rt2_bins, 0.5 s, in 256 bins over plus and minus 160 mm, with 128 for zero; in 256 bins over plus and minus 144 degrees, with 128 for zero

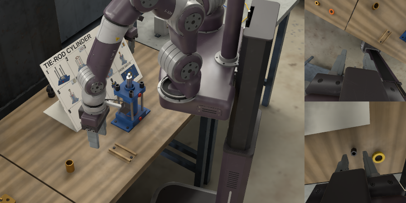R 441 -383 51, -1 1 -100, 95 -31 -1, 40. L 255 385 303, 1 0 -100, 0 -100 0, 46. Base. Camera -177 1251 1321, 21 -71 -67, -96 -29 0

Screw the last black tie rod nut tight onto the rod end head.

0 125 130 110 128 128 128 146 128 128 128 128 128 128 130 128 128 128
